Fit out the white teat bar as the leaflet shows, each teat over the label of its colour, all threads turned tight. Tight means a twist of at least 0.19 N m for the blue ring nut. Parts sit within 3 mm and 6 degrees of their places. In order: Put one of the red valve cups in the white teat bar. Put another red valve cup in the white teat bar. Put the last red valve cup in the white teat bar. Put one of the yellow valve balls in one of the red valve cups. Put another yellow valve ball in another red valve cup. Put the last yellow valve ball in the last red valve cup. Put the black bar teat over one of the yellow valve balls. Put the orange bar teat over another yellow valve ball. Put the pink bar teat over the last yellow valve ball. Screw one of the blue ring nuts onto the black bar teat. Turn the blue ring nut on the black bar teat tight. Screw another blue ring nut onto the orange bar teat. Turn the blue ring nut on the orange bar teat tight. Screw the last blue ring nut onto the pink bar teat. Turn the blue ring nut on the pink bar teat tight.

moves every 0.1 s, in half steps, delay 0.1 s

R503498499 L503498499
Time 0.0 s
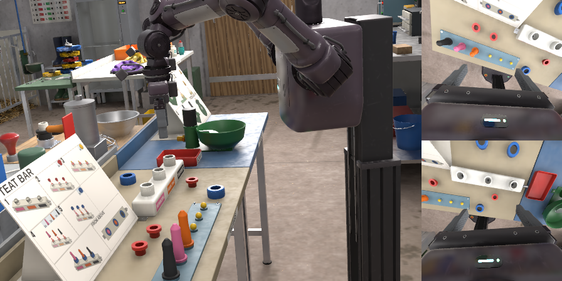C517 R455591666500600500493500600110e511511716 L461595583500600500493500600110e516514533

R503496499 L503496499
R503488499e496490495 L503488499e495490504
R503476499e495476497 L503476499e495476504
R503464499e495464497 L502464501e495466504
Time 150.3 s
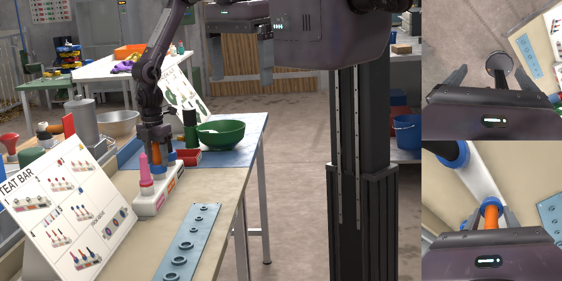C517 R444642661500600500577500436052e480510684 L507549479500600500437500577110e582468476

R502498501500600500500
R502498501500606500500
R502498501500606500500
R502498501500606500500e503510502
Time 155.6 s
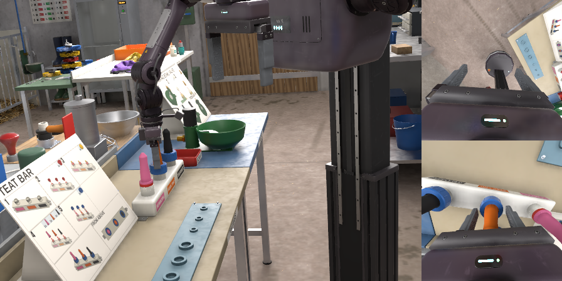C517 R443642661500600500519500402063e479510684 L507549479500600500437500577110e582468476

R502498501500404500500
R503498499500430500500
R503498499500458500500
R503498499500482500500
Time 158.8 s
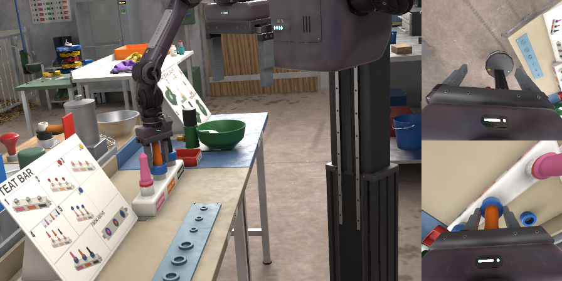C517 R444643661500600500415500448050e481511685 L507549479500600500437500577110e582468476

R503500502500606500500
R503500502501604498500
R503500502501604498500
R503500502500606500500
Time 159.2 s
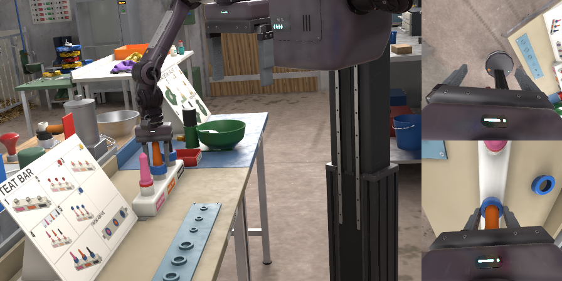C517 R444643661500600500401500514050e482512685 L507549479500600500437500577110e582468476

R503500502501606498500
R503500502501604498500e504510505
R503500502500604500500
R504500500500604500500
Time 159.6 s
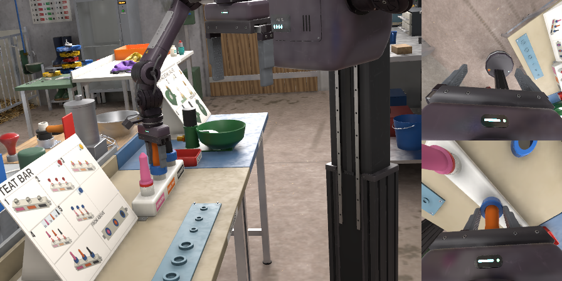C517 R444643661500600500441500581050e483513686 L507549479500600500437500577110e582468476

R504500500500604500500
R504500500500596500500
R504500500500582500500
R504500500498562499500
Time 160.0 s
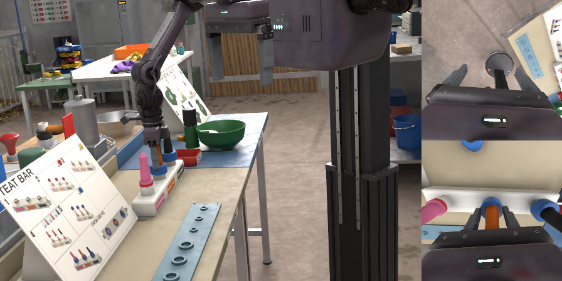C517 R444643661500600500521500598050e484514687 L507549479500600500437500577110e582468476

R504500500498546499500
R504500500500530500504
Re499508502
R502500501
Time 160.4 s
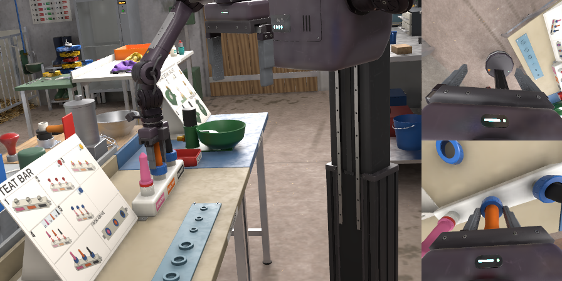C517 R444643661500600500546500589051e484515687 L507549479500600500437500577110e582468476

hold
hold
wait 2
R503498499500500500500
hold
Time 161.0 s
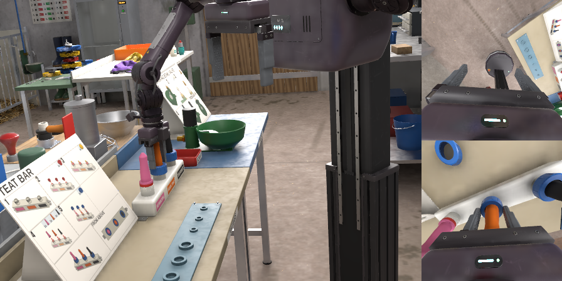C517 R444643661500600500546500589051e484515687 L507549479500600500437500577110e582468476

hold
hold
R503498499500500500519
hold
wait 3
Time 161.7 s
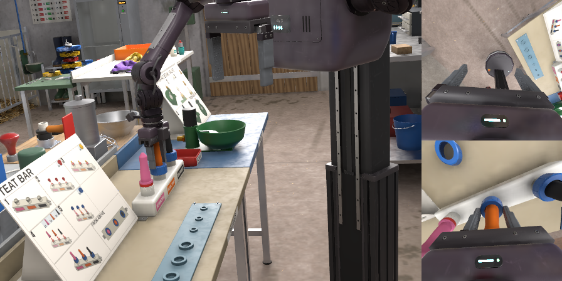C517 R444643661500600500546500589054e484515687 L507549479500600500437500577110e582468476

hold
R502496501
R502480501500504500500
R502458501
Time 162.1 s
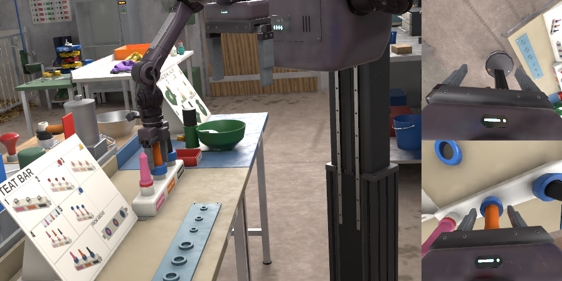C517 R444642662501600500547500588070e486515688 L507549479500600500437500577110e582468476

R503430499
R503410499500496500500
R487422499500470500500
R466452494500436500500e491500496
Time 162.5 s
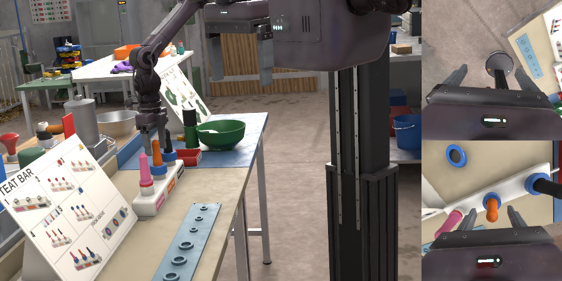C517 R443629661500600500547500588070e494512691 L507549479500600500437500577110e582468476

R452492490500410500500
R444520490500396500500
R446530491500392500500
R452530490502392501500
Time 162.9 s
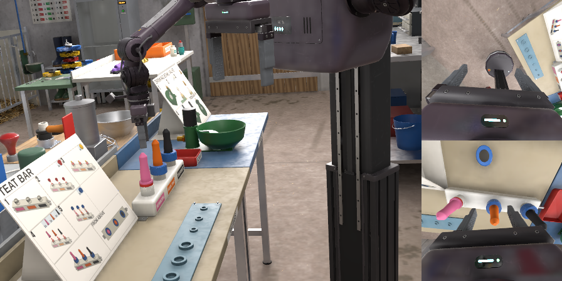C517 R434625660501600500486500599070e487512688 L507549479500600500437500577110e581469476

R456526491501390503500
R459526493499390502500
R457526493500390500500
R455526492500392500500
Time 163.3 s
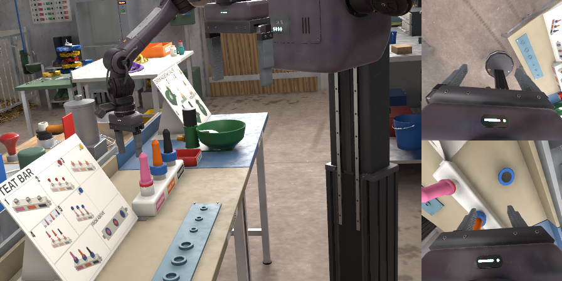C517 R422633658501600500412501548070e473516680 L507549479500600500437500577110e582469476

R451528492499392502500
R451530492501390503500e455524459
R452534490501392503500e453526451
R453538491499398502500e453530444
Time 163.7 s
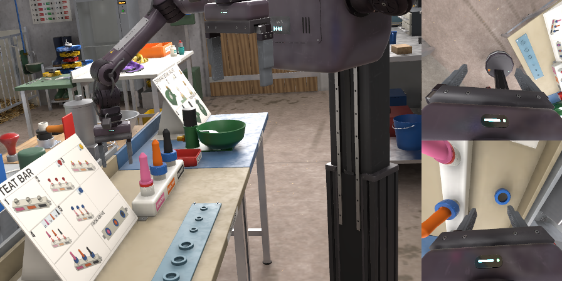C517 R410640656500600500406500467070e464522671 L507549479500600500437500577110e582468476

R468538494500422500500
R485534497502452501500
R496524500501476503500
R502512501
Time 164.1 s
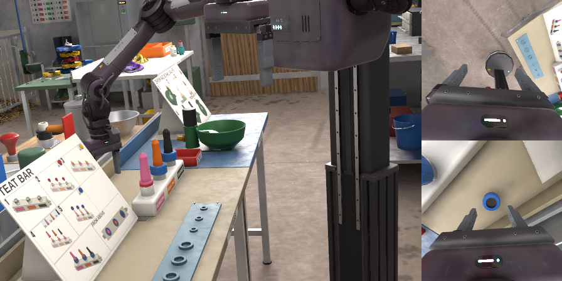C517 R404648655501600500432501427070e459526664 L507549479500600500437500577110e582468476

R504504500
hold
R503498499
hold
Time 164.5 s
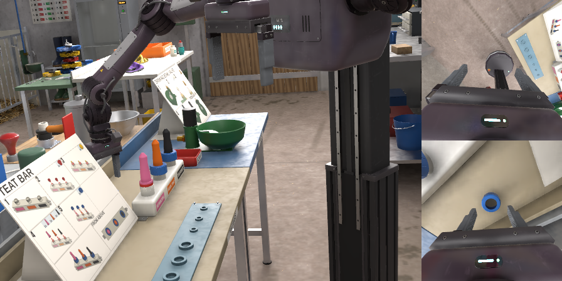C517 R404650655500600500435500424070e459527663 L507549479500600500437500577110e582468476

R503500499
R504510500
R507524500
R507536500
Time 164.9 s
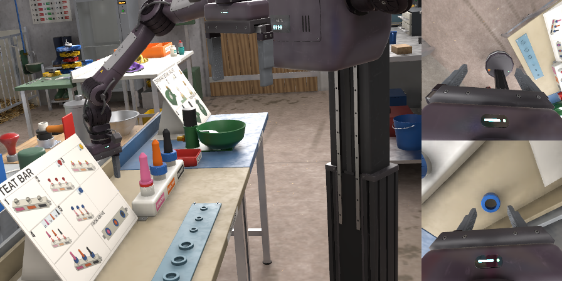C517 R404652655500600500435500424070e458529662 L507549479500600500437500577110e582468476

R506542502500500500500
R504534500
R503522499
R503510499
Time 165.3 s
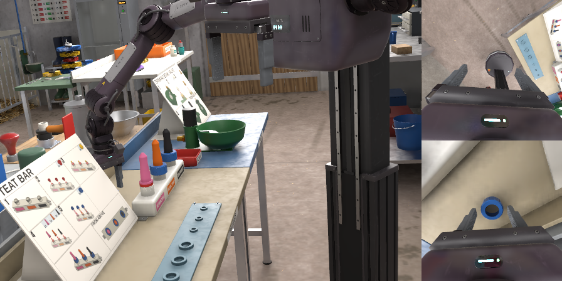C517 R404660655500600500435500424070e457535657 L507549479500600500437500577110e582468476

hold
hold
hold
hold
hold
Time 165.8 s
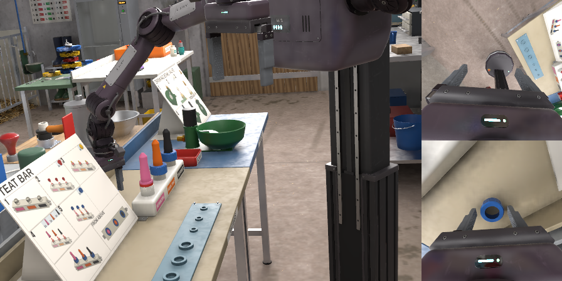C517 R404661655500600500434500424070e457535657 L507549479500600500437500577110e582468476

hold
R501496498
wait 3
R503498499500500500474
hold
hold
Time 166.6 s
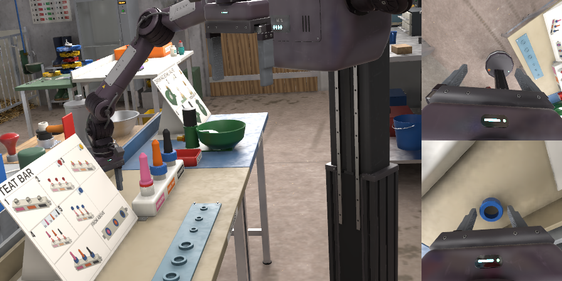C517 R404661655500600500434500424070e457535657 L507549479500600500437500577110e582468476

hold
hold
hold
R504488500500498500500
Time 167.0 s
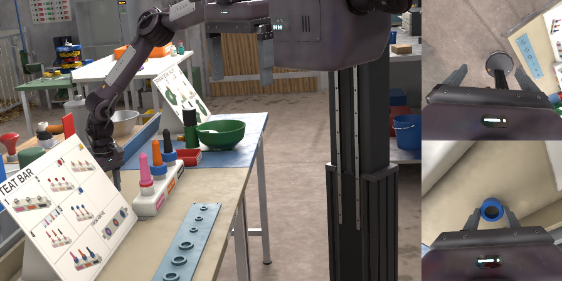C517 R404661655500600500435500424053e457535657 L507549479500600500437500577110e582468476

R504472500500494500500
R504448498500478500500
R507422497500450500500
R512408493500426500500
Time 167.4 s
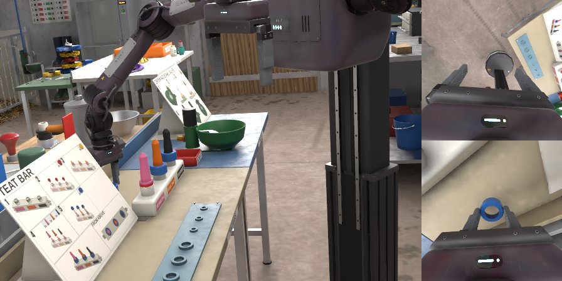C517 R404651655500600500451500413053e459527663 L507549479500600500437500577110e582468476

R520406487500410500500
R526410481500402500500
R531418477498400499500
R537426472499400497500
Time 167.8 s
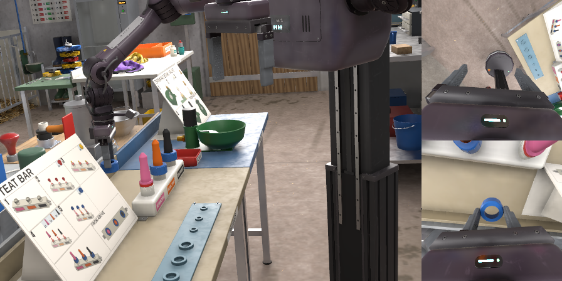C517 R409631651499600500520500402053e467519674 L507549479500600500437500577110e582468476

R545434467501398498500
R551442462500398500500
R558448459500400500500e528498523
R563452455500400500500e524500518
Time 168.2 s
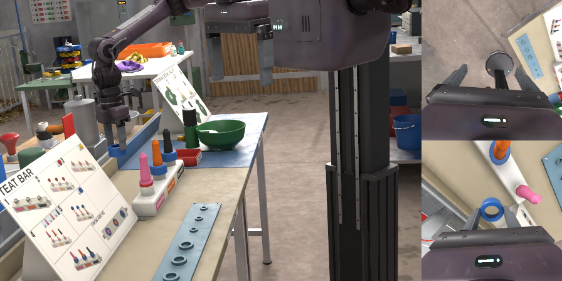C517 R420618643500600500583501444053e475516681 L507549479500600500437500577110e582468476

R566454450498400499500e520500513
R566460450498408499500e513498509
R564470453500422500500e509500504
R551484462500442500500e500502500
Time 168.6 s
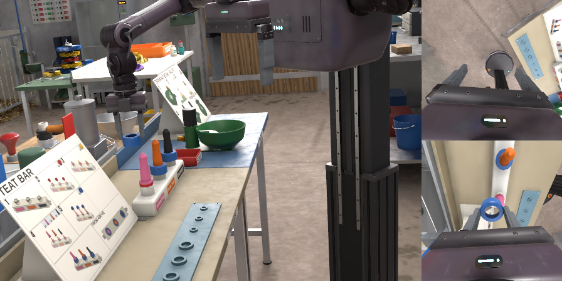C517 R432610633499600500600501504053e479516684 L507549479500600500437500577110e582468476

R531504477501466498500
R515518491501484498500
R507516497
R503508499
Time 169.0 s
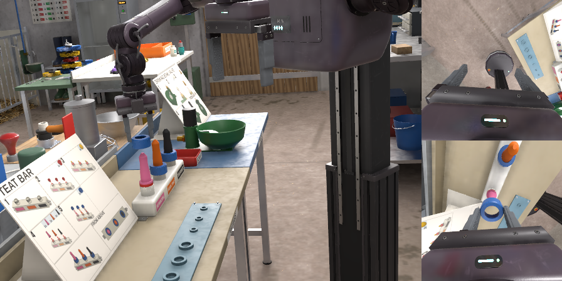C517 R438612629500600501596500527053e479516684 L507549479500600500437500577110e582468476

hold
hold
hold
hold
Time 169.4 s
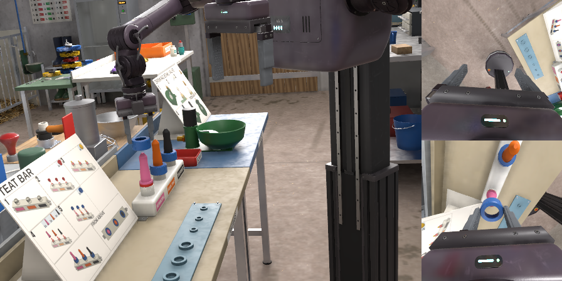C517 R438613629500600500596500527053e479516684 L507549479500600500437500577110e582468476

hold
R503516499
R503536499
R503560502
R502576501499500502500
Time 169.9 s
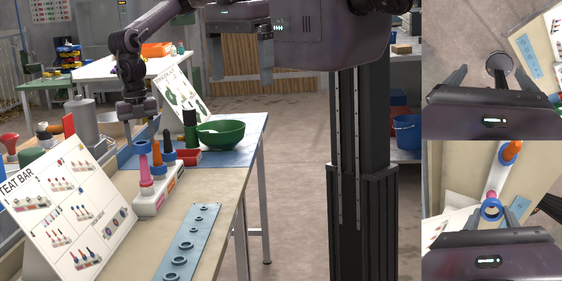C517 R438618629500600500596500527052e476516682 L507549479500600500437500577110e582468476

R503580499
R503572499
R503552499
R504536500
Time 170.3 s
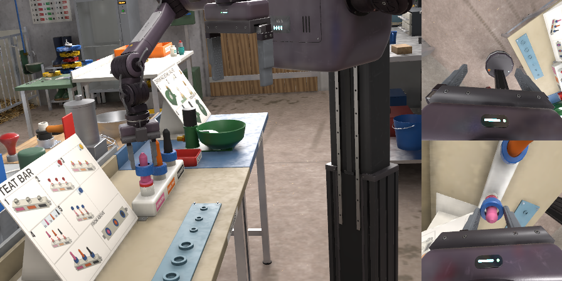C517 R438634629500600500596500527052e471518678 L507549479500600500437500577110e582468476

R504526500
R503522502
R503512499
R503502499
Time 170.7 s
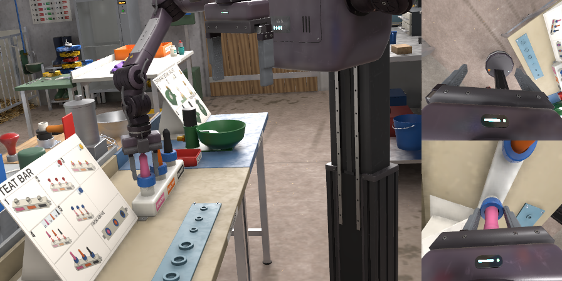C517 R438641629500600500596500527053e467520675 L507549479500600500437500577110e582468476

hold
hold
R502500497500528500500
R502500497500558500500
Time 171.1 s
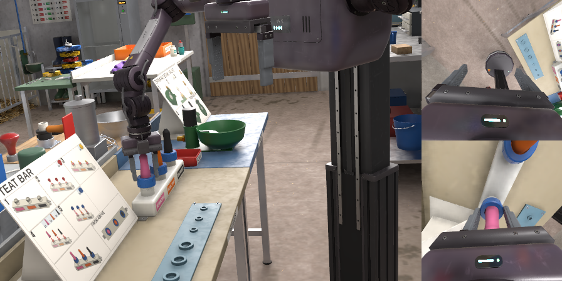C517 R438642630500600500597500524052e467520675 L507549479500600500437500577110e582468476

R502500497500582500500
R502500497497598501500
R502500497499606502500
R502500497500608500500
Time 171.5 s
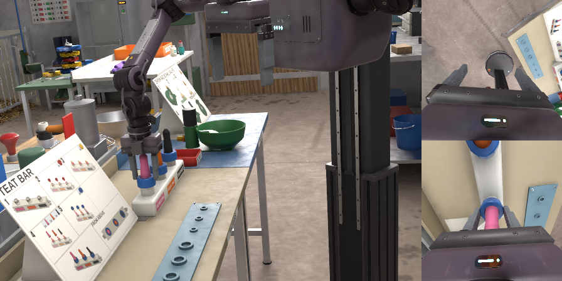C517 R438642630500600500595500470052e467520675 L507549479500600500437500577110e582468476

R502500497500608500500
R502500497500608500500
R502500497500608500500
R502500497500608500500
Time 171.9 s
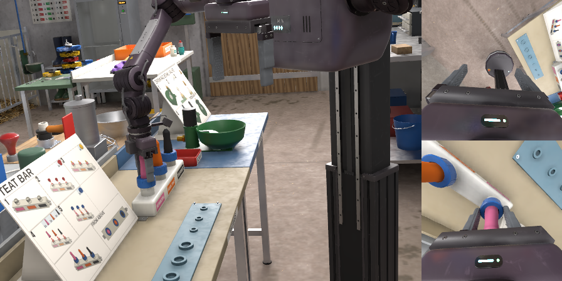C517 R438642629500600500534500406052e467520675 L507549479500600500437500577110e582468476

R501500498500608500500
R501500498500608500500
R501500498502608501500
R501500498502608501500
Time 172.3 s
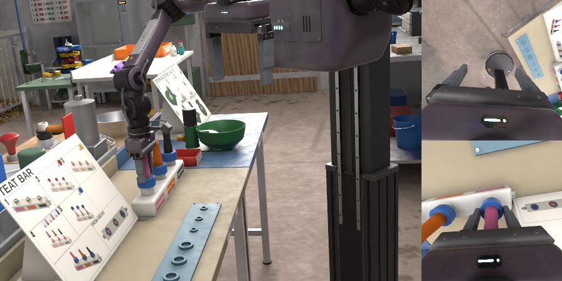C517 R438642629500600500455500411052e467520675 L507549479500600500437500577110e582468476

R501500498500608500500
R501500498500608500500
R501500498500608500500
R503500499500606500500
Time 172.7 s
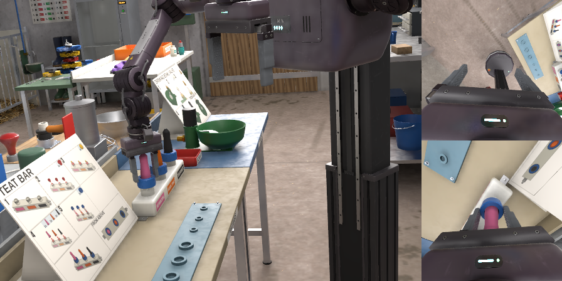C517 R438642629500600500404500471052e467520675 L507549479500600500437500577110e582468476

R503500499500608500500
R503500499500608500500
R503500499500608500500
R503500499500608500500
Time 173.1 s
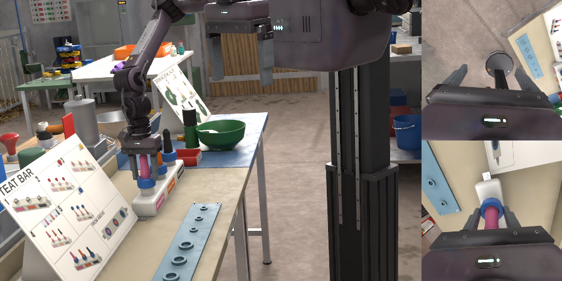C517 R438642629500600500413500549052e467520675 L507549479500600500437500577110e582468476

R503500499500608500500e493500496
R504500498500608500500
R504500498500606500500
R504500498498598499500
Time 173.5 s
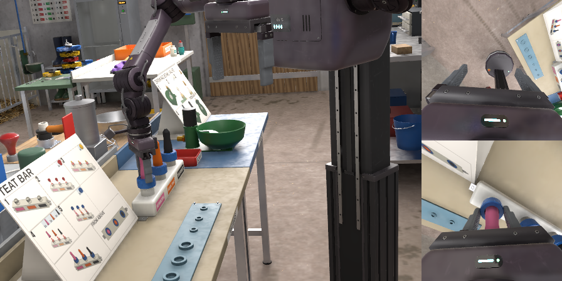C517 R438642629500600500477500597052e467520674 L507549479500600500437500577110e582468476

R504500498498562499500
hold
hold
R504500498500500500500
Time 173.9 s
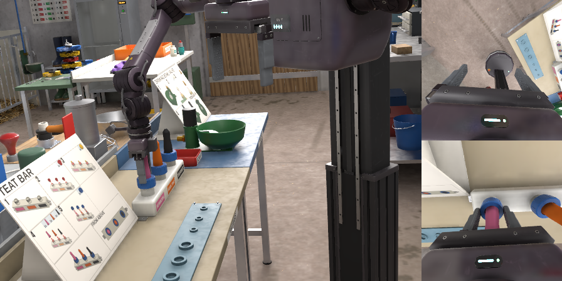C517 R438642629500600500514500599052e467520674 L507549479500600500437500577110e582468476

hold
hold
R503498499500500500500
hold
hold
hold
R503498499500500500511
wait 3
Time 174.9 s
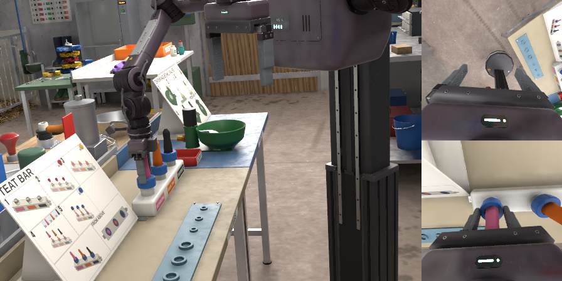C517 R438642629500600500514500599056e467520674 L507549479500600500437500577110e582468476

R503498499500498500500
R503498499500476500500
R506500499500450500500
R506500499500424500500
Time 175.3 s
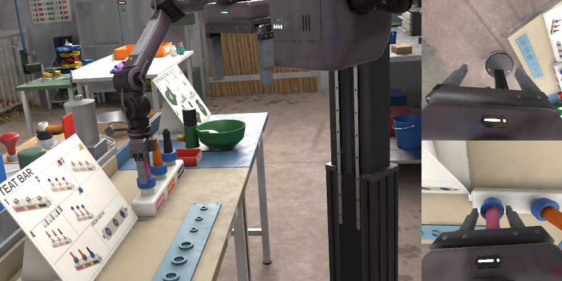C517 R438642629500600500495500600063e467520674 L507549479500600500437500577110e582468476

R503498499500404500500
R502496501500394500500
R503496499500392500500
R503498499500392500500
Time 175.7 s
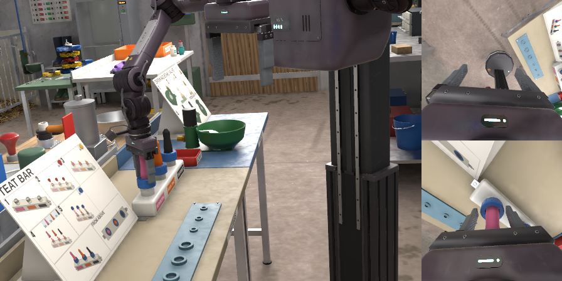C517 R438642629500600500434500575063e467520674 L507549479500600500437500577110e582468476

R503498499500392500500
R502498501500394500500
R502498501499394502500
R503498499499392502500
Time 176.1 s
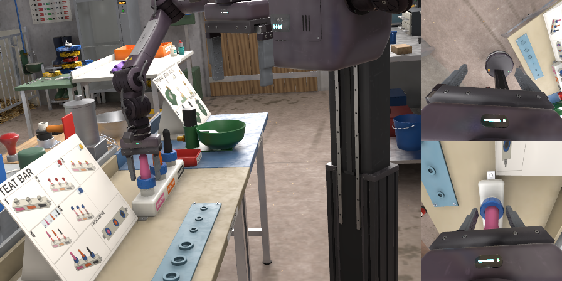C517 R438642629501600500400501503063e467520674 L507549479500600500437500577110e582468476

R503498499500392500500
R503498499500394500500
R503498499500392500500
R503498499500392500500
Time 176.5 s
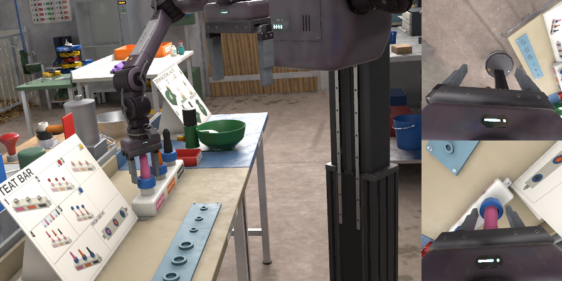C517 R438642629500600500429500429063e467520674 L507549479500600500437500577110e582468476

R503498499500392500500
R502498501499392502500
R503498499499392502500
R504498500500394500500
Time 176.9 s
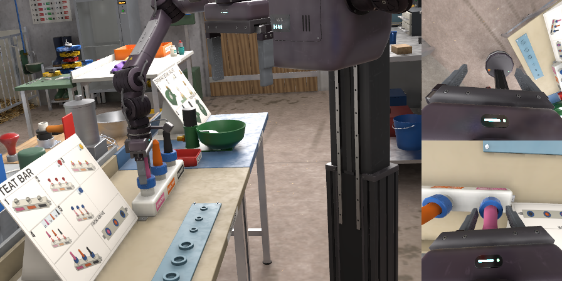C517 R438642629500600500514500401063e467520675 L507549479500600500437500577110e582468476

R504498500500394500500
R503498499500392500500
R501498498500394500500
R503498499500412500500
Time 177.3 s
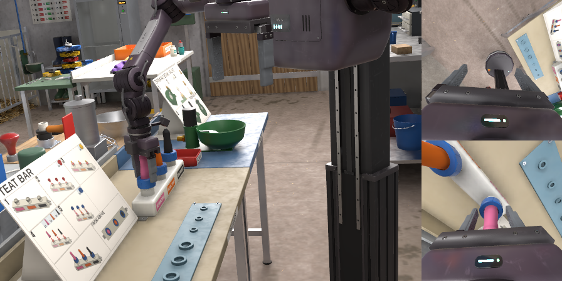C517 R438642629500600500582500442063e467520675 L507549479500600500437500577110e582468476

R502498501499434502500
R502498501499462502500
hold
hold
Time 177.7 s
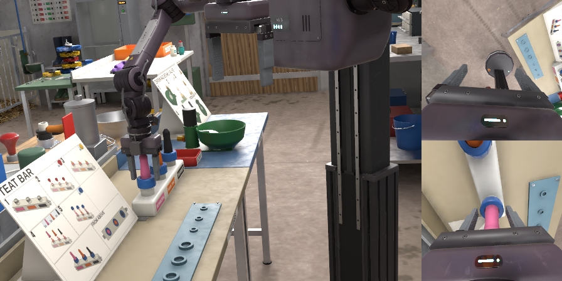C517 R438642629500600500596500471063e468520675 L507549479500600500437500577110e582468476

R503498499500500500481
hold
hold
hold
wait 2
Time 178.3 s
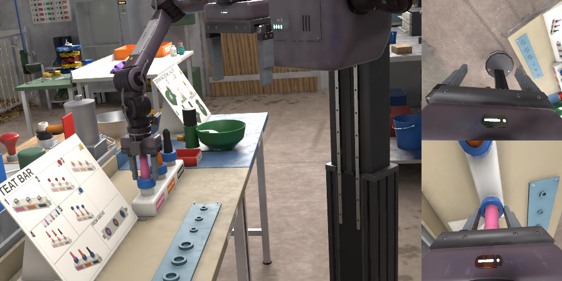C517 R438642629500600500596500471053e468520675 L507549479500600500437500577110e582468476

R504498500500502500500
R504498500500524500500
R503498499500550500500
R504498500500576500500
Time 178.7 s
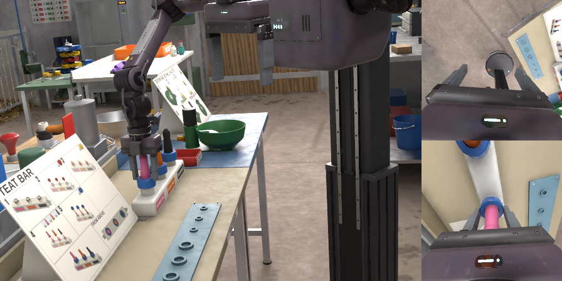C517 R438642629500600500591500459053e468520675 L507549479500600500437500577110e582468476

R504498500500594500500
R504498500500602500500
R506498499500604500500
R506498499500606500500
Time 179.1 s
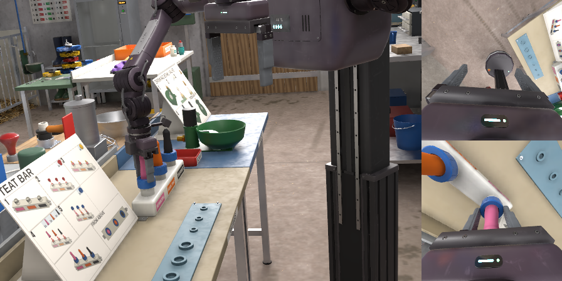C517 R438642629499600500542500409053e468520675 L507549479500600500437500577110e582468476

R506498499500606500500
R506498499500604500500
R507498497498604499500
R505498496498606499500
